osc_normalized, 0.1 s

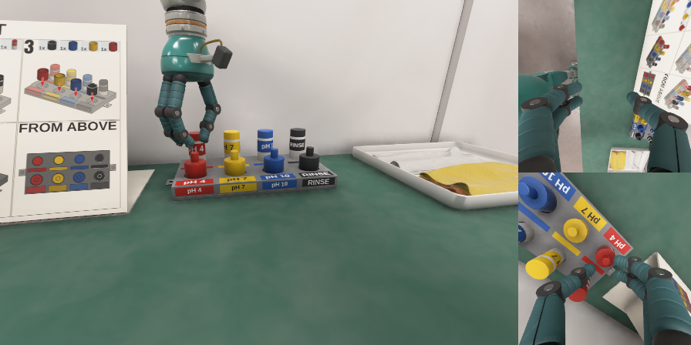R 620 2 914, -4 2 -100, -71 70 4, 26, tips 0 -22 145, 12 21 146, -12 21 146. L 369 249 1152, 0 1 -100, 100 -1 0, 64, tips 0 41 145, 12 -40 147, -12 -40 147. Base. Head -12 20. Camera 193 -19 998, 92 -20 -34, -21 -98 0

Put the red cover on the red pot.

[-0.031, -0.028, 0.048, 0.000, 0.000, 0.000, 0.59, 0.000, 0.000, 0.000, 0.000, 0.000, 0.000, 0.000, 0.000, 0.000, 0.000, 0.000, 0.000, 0.000, 0.000, 0.000, -0.03, 0.000, 0.000, 0.000, 0.000, 0.000, 0.000, 0.000, 0.000, 0.000, 0.000, 0.000, 0.000, 0.000, 0.000]
